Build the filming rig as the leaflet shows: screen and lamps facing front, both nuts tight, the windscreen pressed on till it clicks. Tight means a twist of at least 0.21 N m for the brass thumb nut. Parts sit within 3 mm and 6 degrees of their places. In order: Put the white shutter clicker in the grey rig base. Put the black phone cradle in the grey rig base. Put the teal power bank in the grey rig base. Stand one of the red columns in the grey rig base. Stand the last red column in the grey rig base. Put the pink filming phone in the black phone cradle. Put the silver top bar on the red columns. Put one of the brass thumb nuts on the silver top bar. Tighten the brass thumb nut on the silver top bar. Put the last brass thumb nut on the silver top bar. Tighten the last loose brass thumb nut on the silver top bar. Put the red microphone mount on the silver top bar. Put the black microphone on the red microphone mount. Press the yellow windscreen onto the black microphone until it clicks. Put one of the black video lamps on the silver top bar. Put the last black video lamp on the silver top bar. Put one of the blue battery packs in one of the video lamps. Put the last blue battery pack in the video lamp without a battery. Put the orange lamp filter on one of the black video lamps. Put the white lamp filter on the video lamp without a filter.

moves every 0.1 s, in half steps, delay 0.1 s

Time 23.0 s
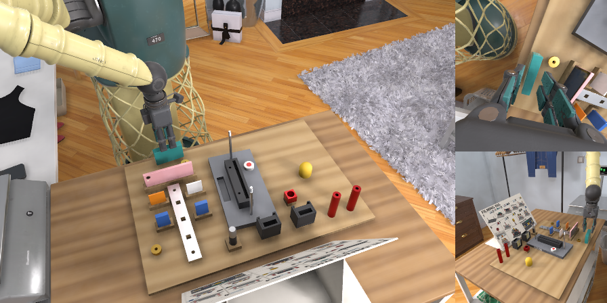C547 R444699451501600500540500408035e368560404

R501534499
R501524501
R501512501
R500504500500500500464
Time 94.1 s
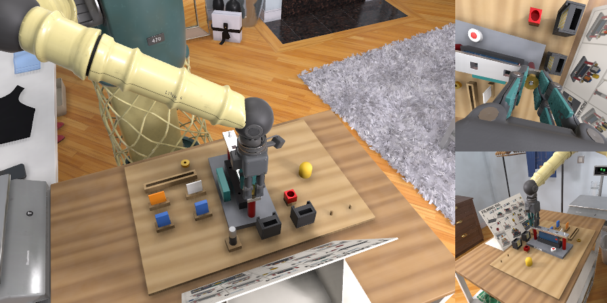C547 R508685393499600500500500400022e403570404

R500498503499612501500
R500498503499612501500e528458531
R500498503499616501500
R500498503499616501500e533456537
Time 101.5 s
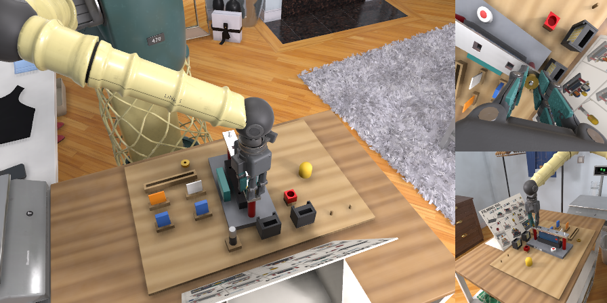C547 R508685393500600500534500406023e401573402

R500500503499610501500e521466521
R500500503499612501500
R498500504500612500500e525460528
R498500504500612500500e525462528
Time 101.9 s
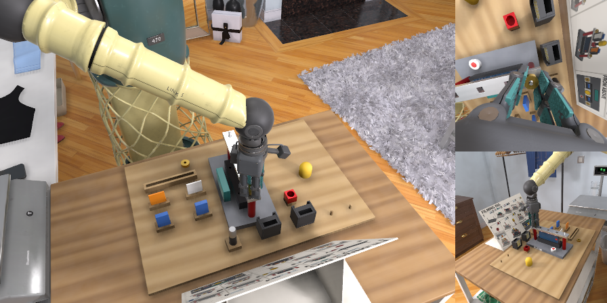C547 R508685393500600500464500407023e405567405

R498500504499612501500
R498500504499612501500e535458536
R498500504500612500500
R501498501500472500500
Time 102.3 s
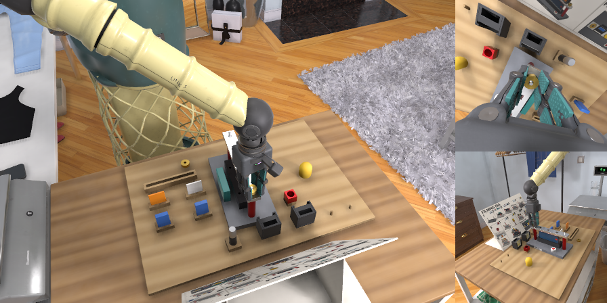C547 R508685393500600500404500473023e413557414

hold
hold
hold
hold
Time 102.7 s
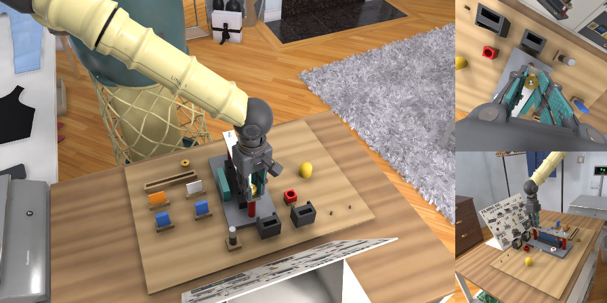C547 R508685393500600500411500454022e411559412

R501498501500510500500
R501498501500520500500
R501498501500528500500e507494507
R500498500500528500500
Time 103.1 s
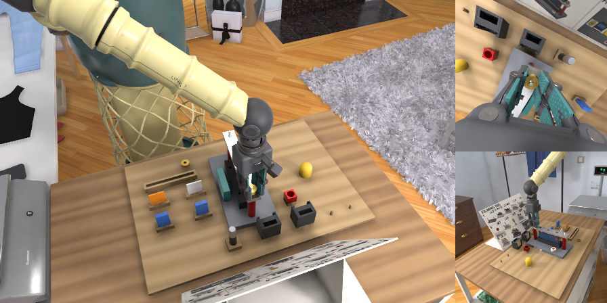C547 R508685393500600500408500461022e411558412

R500498500500522500500
R500498500500516500500
R501498501500512500500
R501498501500512500500
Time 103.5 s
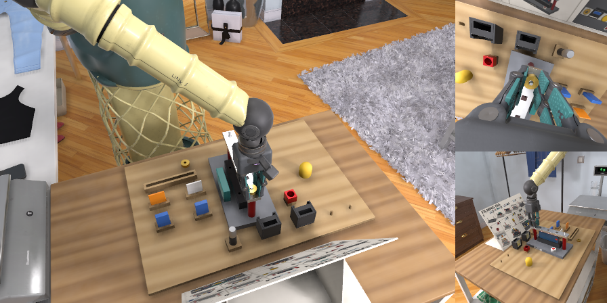C547 R508685393500600500404500474022e412557413

R501498501500512500500
R500498500500512500500
R500498500500512500500
R500498500500512500500
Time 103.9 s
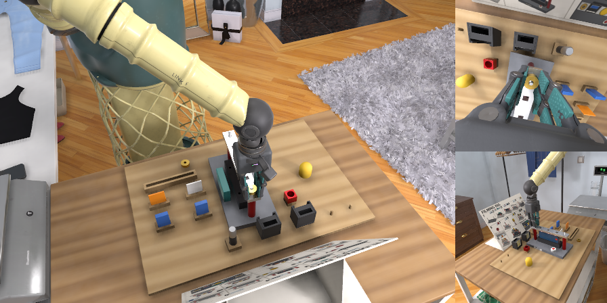C547 R508685393500600501402500481022e413556414

R500498500499512501500
R501498501499512501500
R500500500500500500500
hold
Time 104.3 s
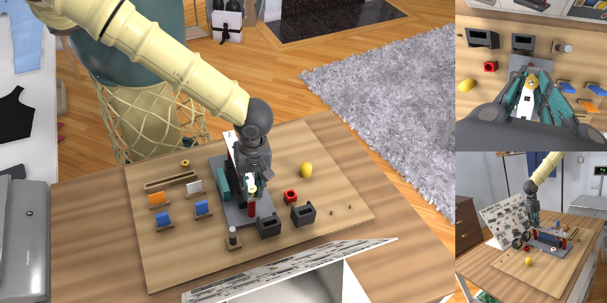C547 R508685393500600500401500487023e414556415

hold
hold
hold
R500500500500498500515
hold
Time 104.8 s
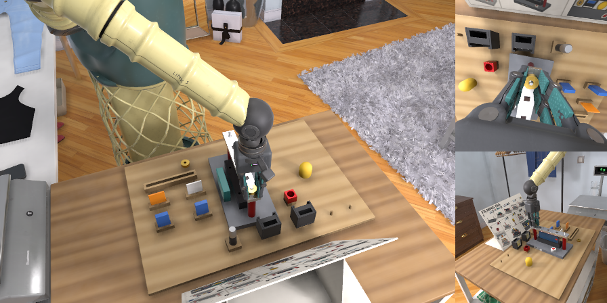C547 R508685393500600500401500486023e414556415

hold
hold
R501498501
R500484503
R497464505500500500506
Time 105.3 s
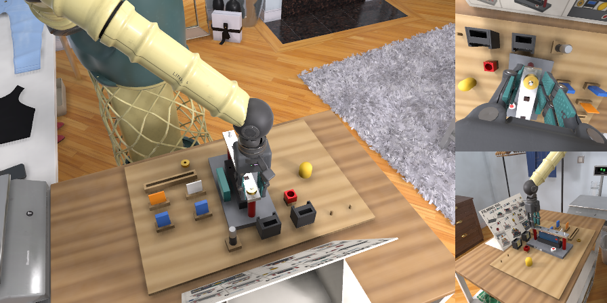C547 R508685393500600501401500485038e413555415

R479452521
R455454546e454450517
R432478568e448448520
R416508583e453450523
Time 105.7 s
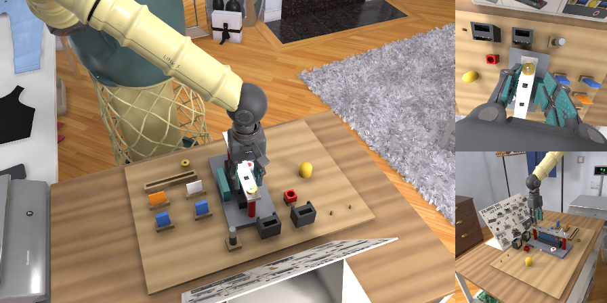C547 R502676400500600500401500485044e405545419

R410534588e466458525
R411546590e480466526
R414554587e496472525
R414558584e510474526
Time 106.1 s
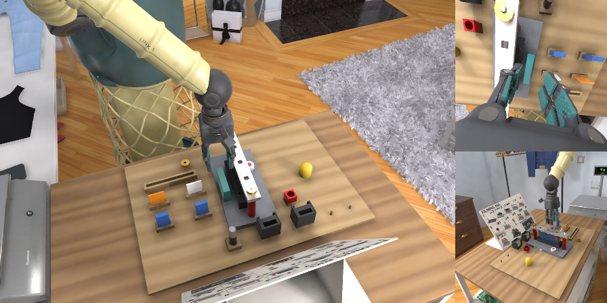C547 R485682416501600500401501485044e401539424

R417562582500500500500e529478530
R420566582e552482537
R426568574e575488546
R435566566e597494555
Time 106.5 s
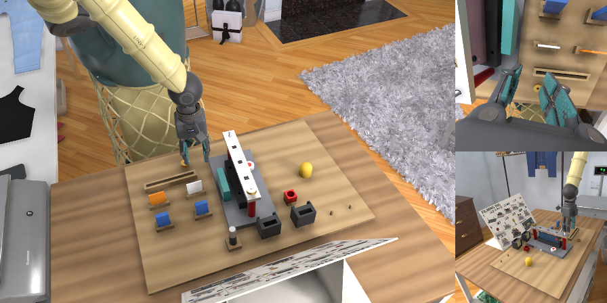C547 R465698436501600500401501485044e412533434

R456558544e596506551
R479546521e579516534
R493528507e545514514
hold
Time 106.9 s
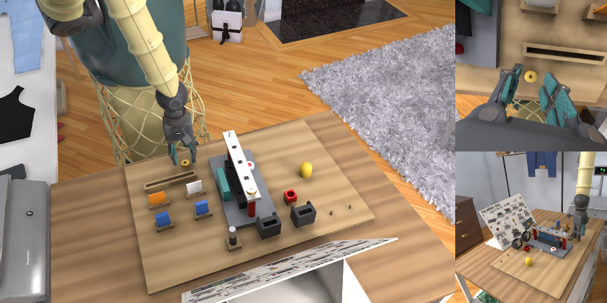C547 R458709444501600500401501485044e429535442

hold
hold
R503504500
R504510502500502500500
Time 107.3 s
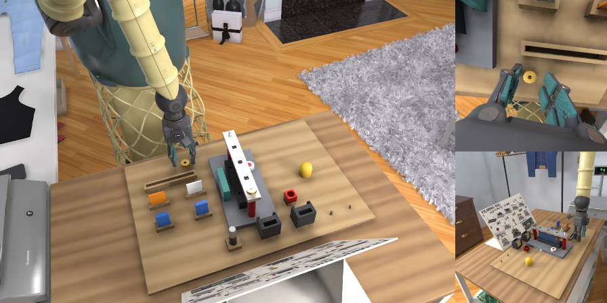C547 R457710444501600500401501485044e430535442

R504526502
R504536502
R503526503
R501510501499500501460
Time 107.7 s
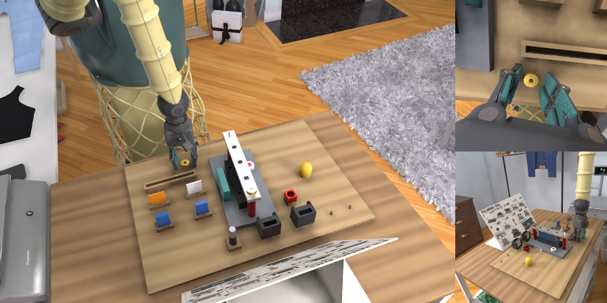C547 R458716445500600500401501486044e439539446

R499500499499500501460
R499498499500500500460
R500500500500500500476
R500496500
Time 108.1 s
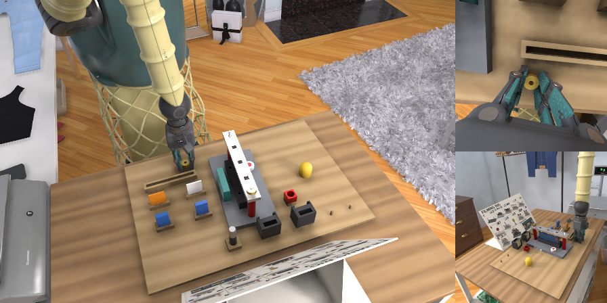C547 R458716444500600500401500486023e440539446

R501478501500498500500
R504456502500490500500
R511428501500464500500e385460458
R521408500500438500500e365458457
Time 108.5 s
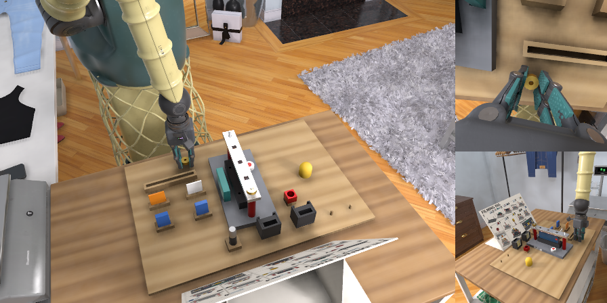C547 R458712445500600500401500483022e433536444

R530414503503420500500e370478447
R535432503503412500500e386506438
R537448499501408501500e407526435
R536454498500406500500e426534440
